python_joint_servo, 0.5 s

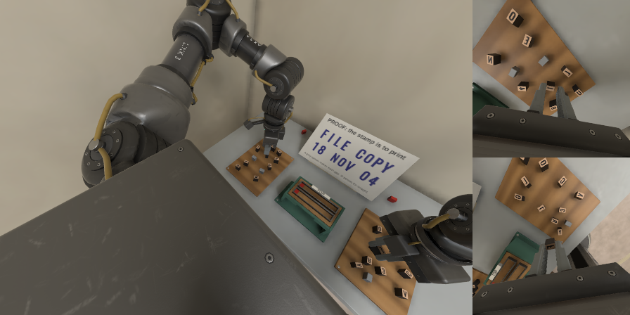R joints 118 16 -113 133 -62 11 59, 382 -126 124, 0 -1 -100, -58 -82 1, 17. L joints 111 39 -124 121 -64 4 116, 451 286 58, 0 0 -100, 78 63 0, 21. Torso joints 662. Base. Camera 98 57 549, 38 45 -81, 77 -64 0
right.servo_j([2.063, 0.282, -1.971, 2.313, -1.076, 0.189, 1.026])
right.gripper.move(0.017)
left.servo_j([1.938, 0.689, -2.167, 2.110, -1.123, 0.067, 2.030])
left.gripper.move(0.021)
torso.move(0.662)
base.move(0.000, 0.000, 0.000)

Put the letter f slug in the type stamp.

right.servo_j([2.045, 0.042, -1.895, 2.002, -1.102, 0.312, 1.733])
right.gripper.move(0.000)
left.servo_j([1.934, 0.686, -2.168, 2.109, -1.121, 0.063, 2.031])
torso.move(0.664)
